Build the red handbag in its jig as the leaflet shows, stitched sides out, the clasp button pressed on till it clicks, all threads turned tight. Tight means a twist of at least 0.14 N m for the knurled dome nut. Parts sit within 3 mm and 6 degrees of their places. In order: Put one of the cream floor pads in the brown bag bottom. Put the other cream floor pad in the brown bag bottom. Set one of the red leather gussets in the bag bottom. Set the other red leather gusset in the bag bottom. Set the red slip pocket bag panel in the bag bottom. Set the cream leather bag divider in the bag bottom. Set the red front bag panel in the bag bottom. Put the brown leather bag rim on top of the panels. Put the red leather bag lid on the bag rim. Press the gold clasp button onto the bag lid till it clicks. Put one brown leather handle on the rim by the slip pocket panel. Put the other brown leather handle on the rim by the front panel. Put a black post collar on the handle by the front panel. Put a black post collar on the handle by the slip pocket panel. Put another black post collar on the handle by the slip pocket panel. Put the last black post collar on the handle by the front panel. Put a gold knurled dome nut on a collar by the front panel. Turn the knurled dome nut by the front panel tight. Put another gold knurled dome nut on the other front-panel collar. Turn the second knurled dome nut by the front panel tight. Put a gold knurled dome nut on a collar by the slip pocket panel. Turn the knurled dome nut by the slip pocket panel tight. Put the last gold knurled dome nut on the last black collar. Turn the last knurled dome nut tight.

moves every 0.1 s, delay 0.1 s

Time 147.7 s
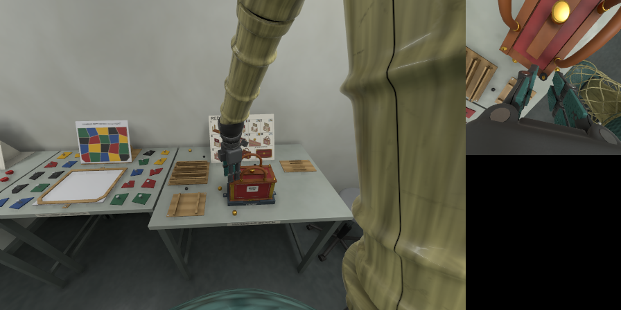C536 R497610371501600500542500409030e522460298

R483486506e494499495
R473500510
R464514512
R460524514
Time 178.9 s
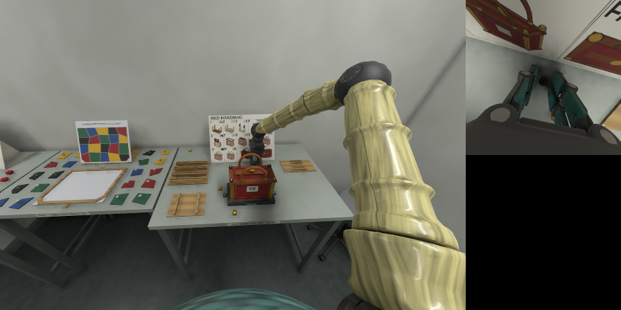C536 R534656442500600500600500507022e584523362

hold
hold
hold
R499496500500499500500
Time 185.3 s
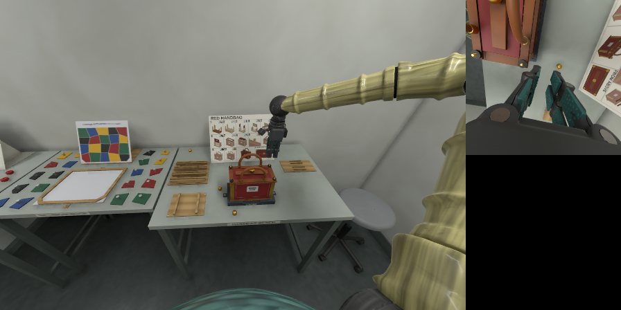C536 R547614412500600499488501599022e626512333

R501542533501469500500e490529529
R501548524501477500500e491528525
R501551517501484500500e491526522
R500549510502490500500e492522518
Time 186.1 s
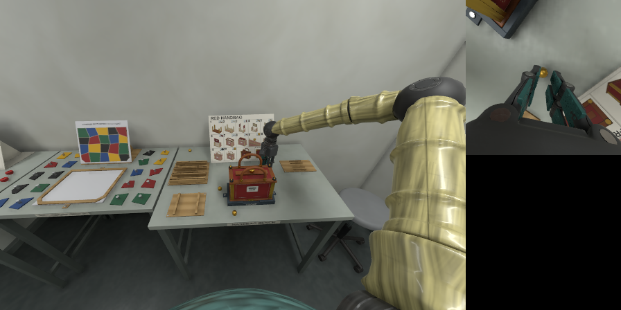C536 R548647425501600499448501585022e619530349

hold
hold
R498505498500500500512
R496511497
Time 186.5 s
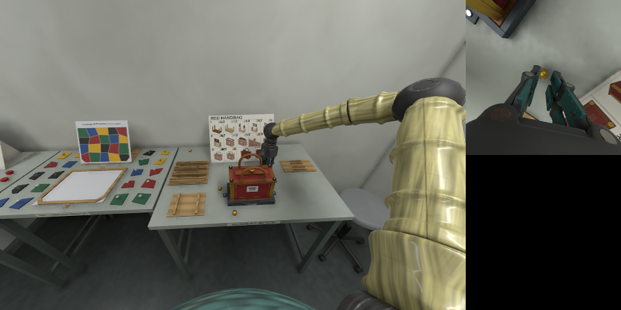C536 R548648425501600500448500586022e619530349

R497515498
R499515499
R500512499
R499507499
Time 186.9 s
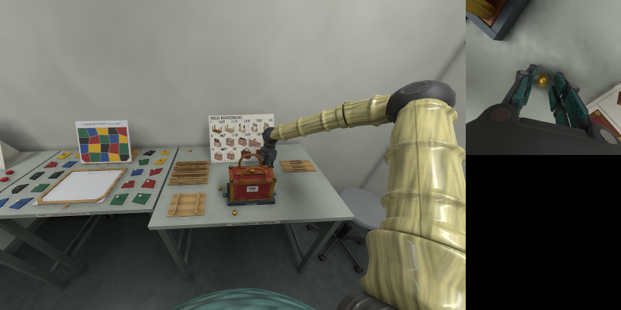C536 R547654425501600500448501585034e617532351

R499502500
hold
hold
hold
R500499500501500500466
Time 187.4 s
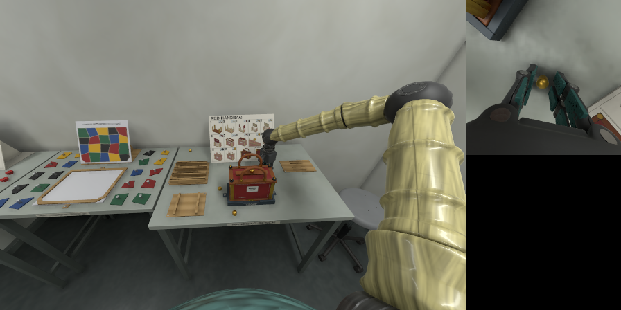C536 R547655425501600500448501586034e617533352

hold
hold
hold
R499495499500498500500
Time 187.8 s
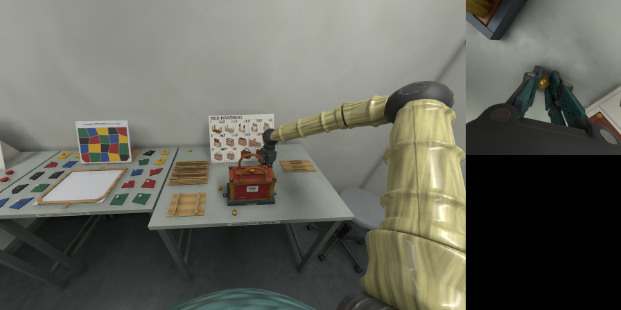C536 R547655425501600501448500586018e617533352

R499486499500495500500e507499495
R500473499500489500500
R500461498499482500500
R499453495499477500500
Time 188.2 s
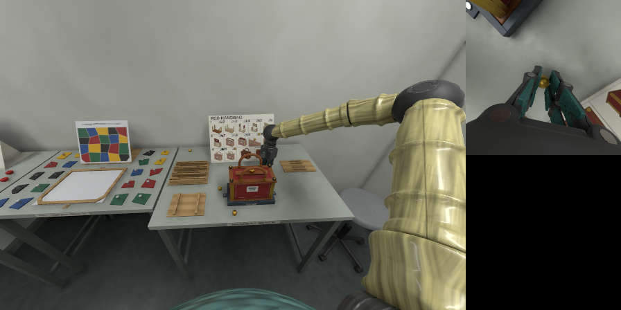C536 R547647424500600501438500578017e619531349

R498449491499473500500e515489483
R498449487500471500500e516490482
R498451482500470500500e517491481
R497454476499469500500e518492480
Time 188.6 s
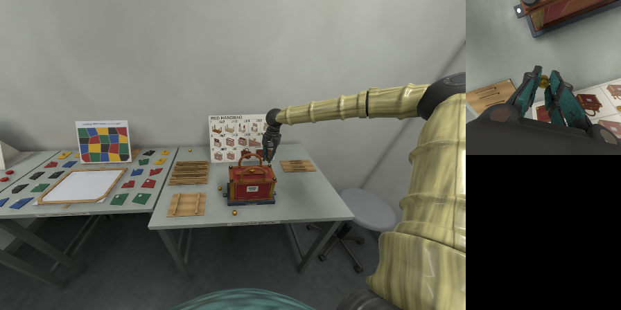C536 R547626420500600501412499547017e626526342

R497459469499468499500e519494479
R497466464499470499500e520497479
R497475461499474500500
R497483466499479500500
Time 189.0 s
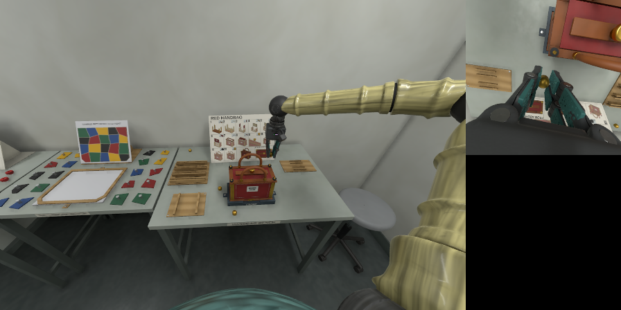C536 R546608404500600501400500499017e637524330

R498491475499486500500
R497495479499489500500
R497496475499487500500
R497494467499483500500
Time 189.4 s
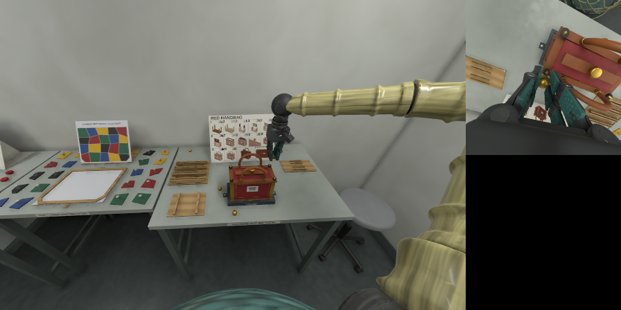C536 R545605393500600500402500478017e642524325

R497493457499478500500e518510485
R496494454500476500500e518512485
R497498458500476500500e515511487
R497503469499481500500e510509492
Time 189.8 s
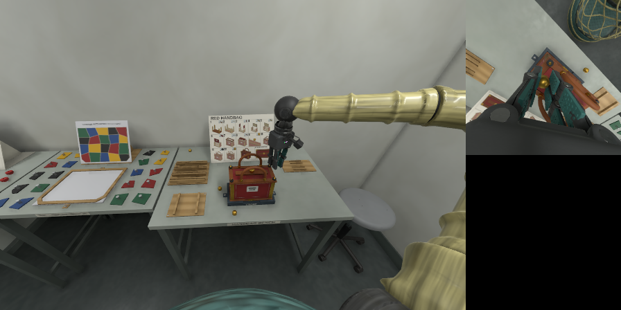C536 R544603377500600501413500450017e647528320

R498506484499488500500
R499506494499494500500
hold
hold
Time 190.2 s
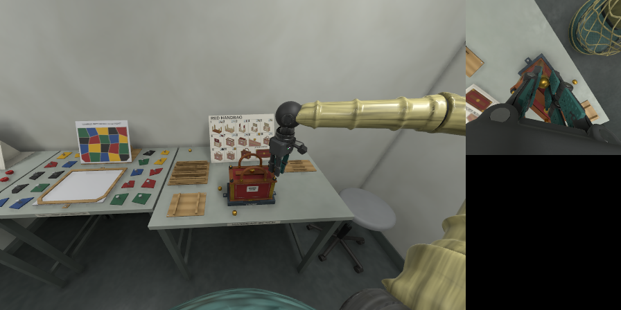C536 R543605371500600500422500437017e650530318

hold
R500506502500500499500
R501513504
R502517505
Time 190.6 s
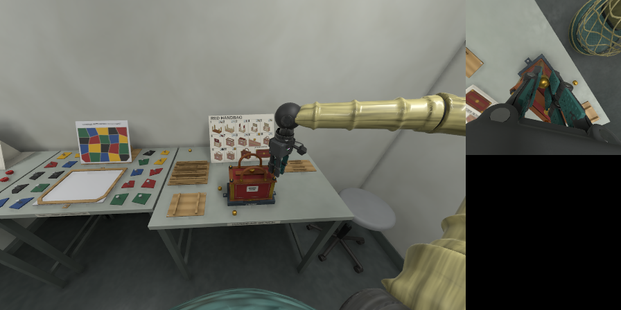C536 R544608372501600499422500437017e650531319

R502517505
R501514502
R500509501501500499500
R499506500
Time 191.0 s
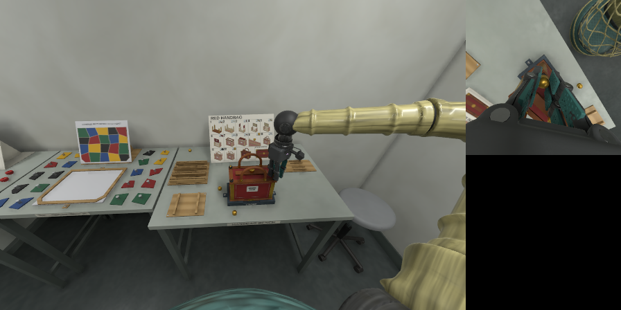C536 R544614373501600499422500437017e649532320

R499504499500503500500
R500502499500522500500e500501500
R500501500500542500500
R499501500500551500500
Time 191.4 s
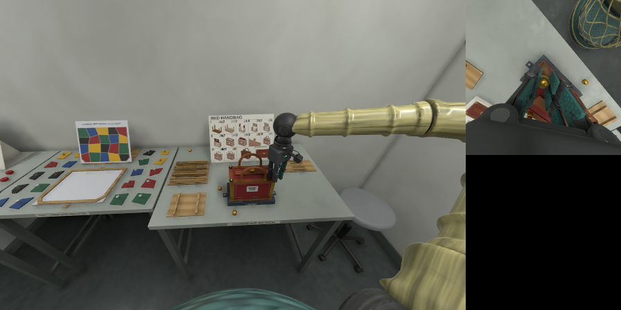C536 R544615373501600500407501464017e649531321

R499501500500553500500e497491499
R499501500500553500500
R499501499500553500500e497491498
R499501499500553500500
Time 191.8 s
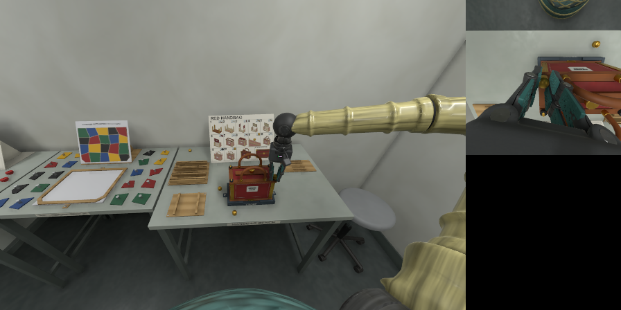C536 R544615373501600499409501542017e647527320

R499501499500553500500e496490498
R499501500500553500500
R499501500500553500500e496488498
R499501499500553500500
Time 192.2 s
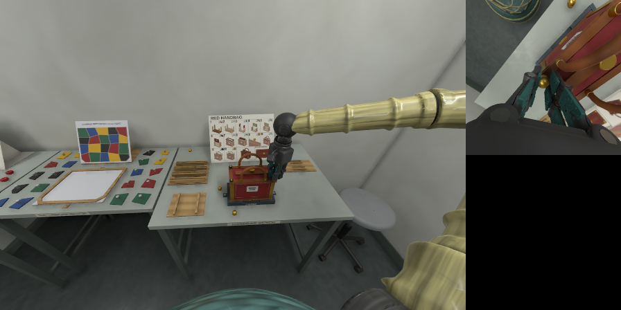C536 R544615373501600499457501590017e646523319

R499501499500553500500e494486497
R499501499500553500500
R499501499500552500500e492485497
R499501500500552500500
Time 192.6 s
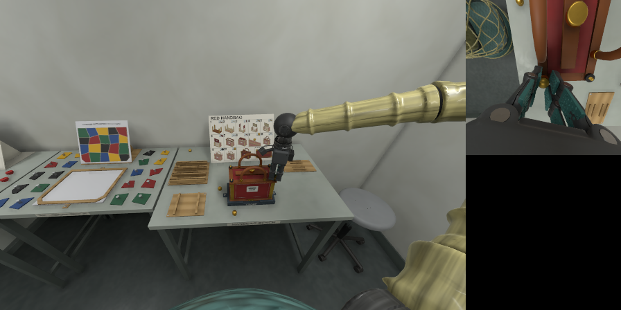C536 R544615373500600500535500594017e643517318

R499501500500553500500e490482496
R499501500500553500500
R499500500500553500500e487479496
R499500500500552500500
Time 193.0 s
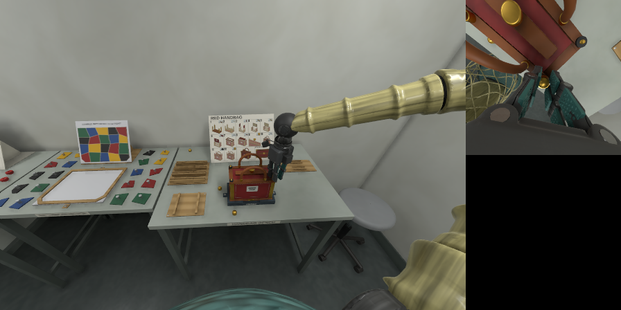C536 R544615373500600500591500540017e638509316

R499500500500552500500e483476495
R499500500500553500500
R499500500500553500500e478473495
R499500500500552500500e476473495
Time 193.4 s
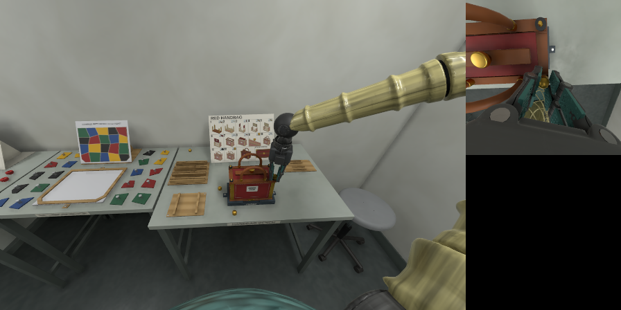C536 R544615373500600500593500463017e630498314

R499500500500552500500e472472494
R499500500500553500500e468471494
R499500500500553500500e465470494
R499500500500552500500e462470494
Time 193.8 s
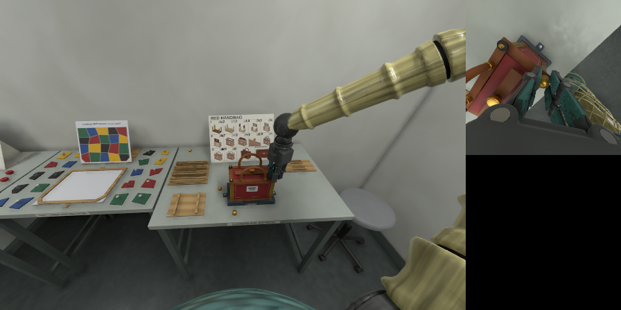C536 R544615373500600500538500408017e619486312

R499500500500548499500e462473494
R500500500500530499500
R500500500500511500500
hold
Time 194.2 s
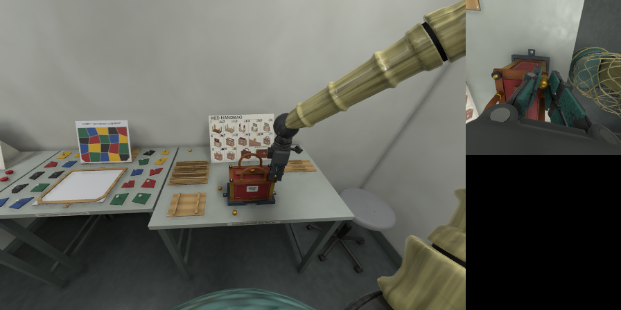C536 R545615373501600500483500401017e605476309

hold
R499500500500477500510e518511504
R499500500500455500507e536524506
R500501500500447500500e541530507
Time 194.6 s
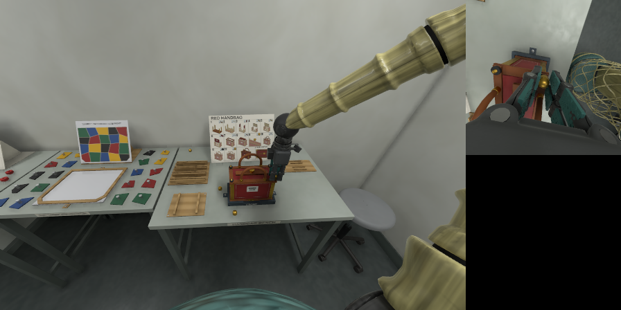C536 R545615373501600500505500400025e608477310

R500501500500446500500e539532507
R499500500500447500500e535531506
R499499499500447500500e531530506
R499500499500447500500e528529506
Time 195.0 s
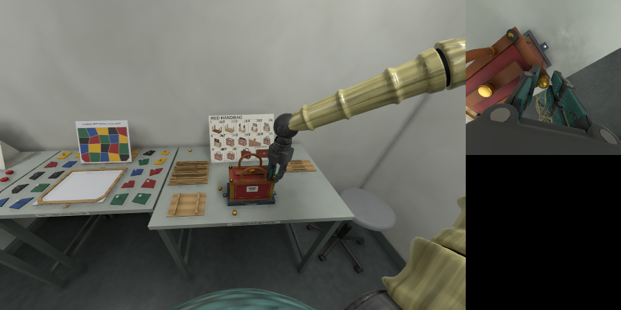C536 R544615373500600500576500435024e624490313

R500501500500447500500e524528506
R499500500500447500500e521527505
R499499499500447500500e519526505
R500500499500447500500
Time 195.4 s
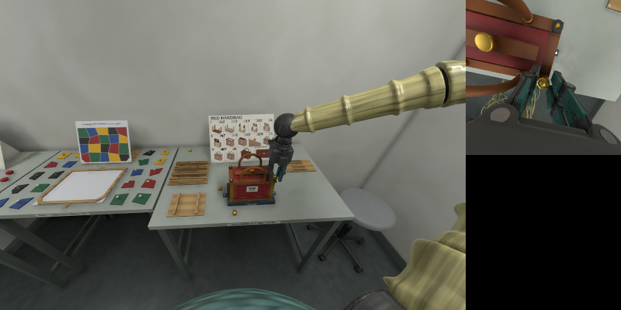C536 R544615373500600500598500519024e636506316

R500501500500447500500e514522505
R499501500500447500500e513522505
R499500499501447500500e511520503
R499499499501447500500e510518503
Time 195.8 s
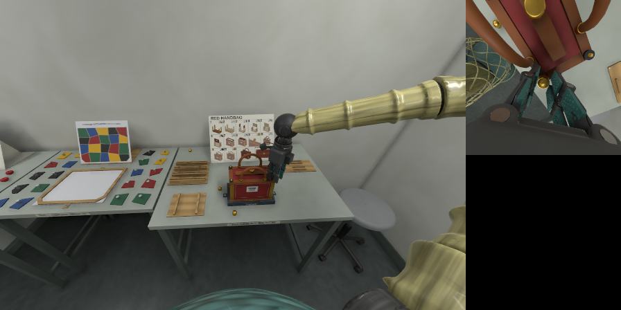C536 R544616373500600500554500584024e642515317

R499499499500447500500
R500500500500447499500e507516504
R499501500500447500500
R500500499500448500500e506515503
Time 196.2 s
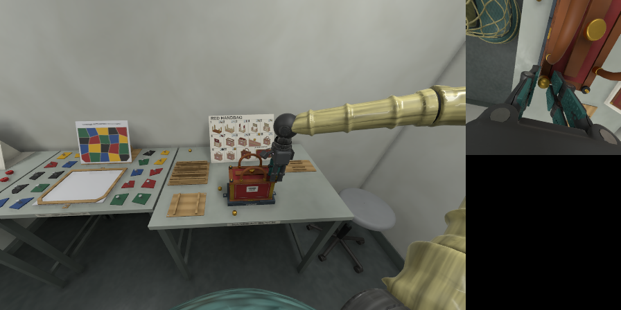C536 R544615373500600499487501599024e645520318

R500499499500449500500
R499500500500449500500e505512503
R499501500500449500500
R499500500500449500500
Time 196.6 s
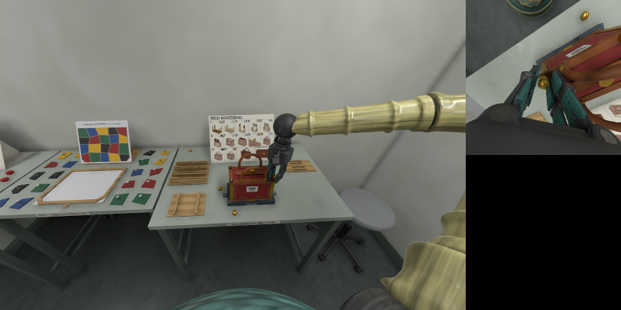C536 R544616373501600499421501561024e647526320

R499499499500449500500e504511502
R499499499501450500500
R500500499500450500500
R500500500500449500500e502509502
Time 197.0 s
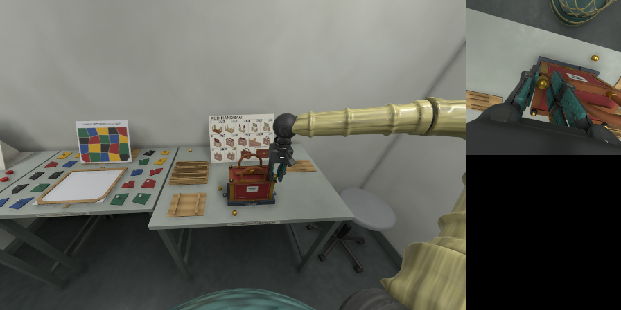C536 R544615373501600500401501489024e648530321

R499500500500449500500
R500500499500461500500
R500500499500481500500
hold
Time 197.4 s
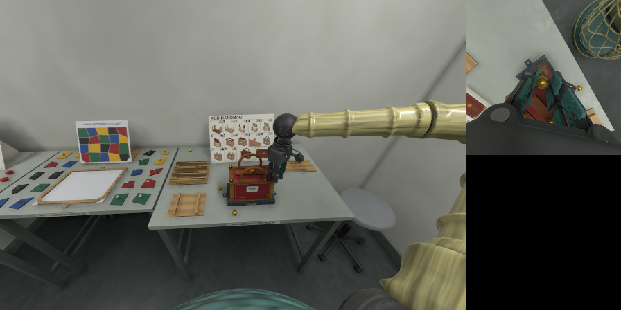C536 R544615372501600500427501432024e649533321

hold
R499500500500522500476e500499500
R500500500500543500500
R499499500500551500500
